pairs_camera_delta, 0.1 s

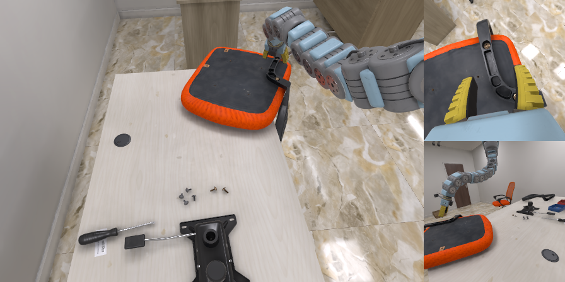R 288 -377 1191, 22 21 95, 90 32 -28, 70. Base. Camera 854, -2 -63 -78

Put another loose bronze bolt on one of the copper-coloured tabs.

position x=-1 y=-2 z=+10 rotation rx=-5.0 ry=-3.2 rz=+0.2 grip=-1 | base forward=+0 left=+0 turn_left=+0.0
